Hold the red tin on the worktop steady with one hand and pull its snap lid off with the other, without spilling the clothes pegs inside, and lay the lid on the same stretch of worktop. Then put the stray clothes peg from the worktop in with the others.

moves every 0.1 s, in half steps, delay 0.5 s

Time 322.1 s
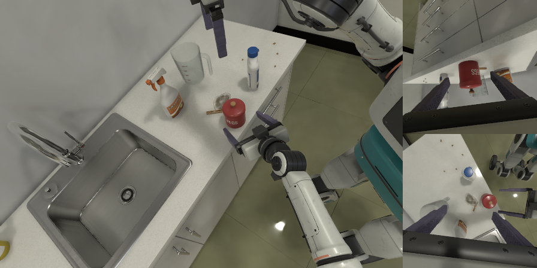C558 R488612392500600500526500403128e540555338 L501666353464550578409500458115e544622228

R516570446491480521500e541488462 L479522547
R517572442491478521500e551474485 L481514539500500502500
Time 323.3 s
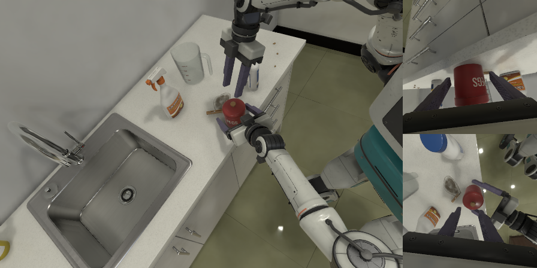C558 R496643368472594482556500417050e557547328 L493676370464550579409500458087e544622249

hold
hold
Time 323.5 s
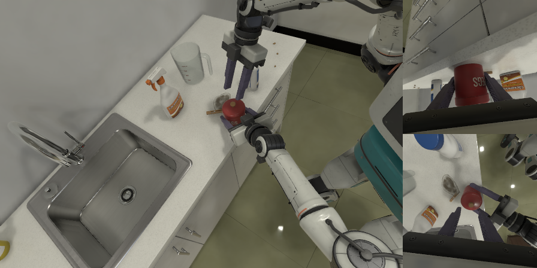C558 R496644368472594481557500418050e557547328 L493676370464550579409500458075e544622249

hold
R497518497498500500492
R493536494
R493548494500500500500
R493550494
R491542494
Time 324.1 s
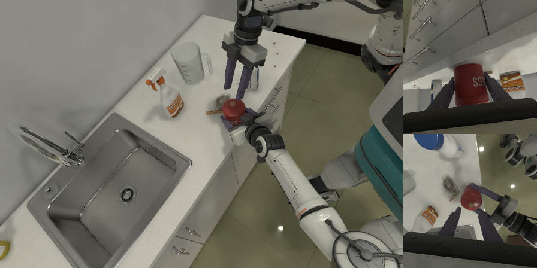C558 R496644367472594481557500418050e557548328 L493676370464550579409500458075e544622249

R493532496
R497516497
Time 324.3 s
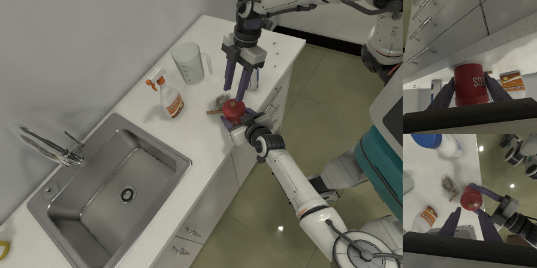C558 R495648367472594480557499418050e555548329 L493676370464550579409500458075e544622249

R498504500
hold
